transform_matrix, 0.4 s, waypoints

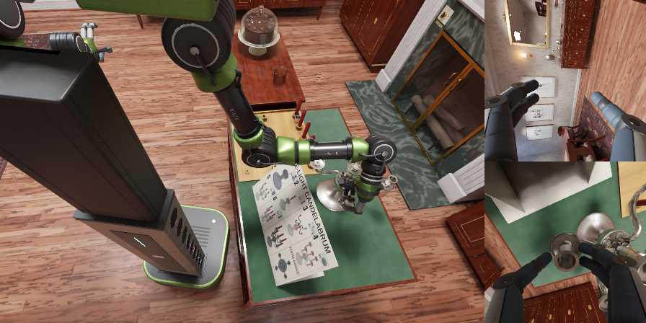R 45 -700 1017, 3 0 -100, 100 3 3, 40, tips 0 -29 145, 12 28 146, -12 28 146. L 501 325 1233, 95 24 -18, -17 -4 -98, 80, tips 0 49 146, 12 -48 147, -12 -48 147. Base. Camera -347 -345 1817, 53 5 -85, 12 -99 2
right matrix: -0.029 0.999 0.035 0.045 1.000 0.029 -0.001 -0.700 -0.002 0.035 -0.999 1.017; gripper: 0.040; thumb: 0.000 -0.029 0.145; index: 0.012 0.028 0.146; middle: -0.012 0.028 0.146
left matrix: 0.245 -0.174 0.954 0.501 -0.970 -0.039 0.242 0.325 -0.005 -0.984 -0.178 1.233; gripper: 0.080; thumb: 0.000 0.049 0.146; index: 0.012 -0.048 0.147; middle: -0.012 -0.048 0.147
base: 0.000 0.000 0.000

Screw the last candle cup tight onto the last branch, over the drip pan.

right matrix: -0.029 0.999 0.035 0.056 1.000 0.029 -0.002 -0.697 -0.003 0.035 -0.999 1.048
left matrix: 0.245 -0.174 0.954 0.501 -0.970 -0.041 0.241 0.325 -0.003 -0.984 -0.179 1.233; index: 0.012 -0.048 0.146; middle: -0.012 -0.048 0.146
